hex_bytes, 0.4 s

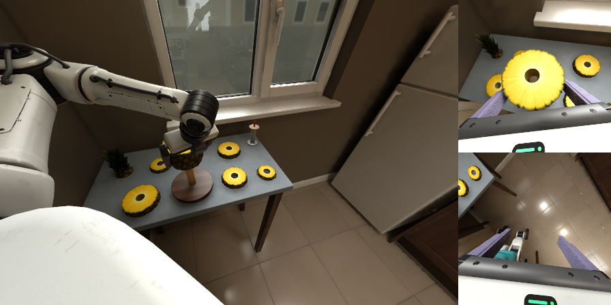R 417 110 44, 0 100 0, 84 0 -54, 128. L -145 339 394, -35 82 46, 80 1 60, 126. Base. Head 33 40. Camera 524, 0 64 76, 100 0 0

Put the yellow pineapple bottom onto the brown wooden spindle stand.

8008008008008008000005D1804B1A8008008000BB800800800800800
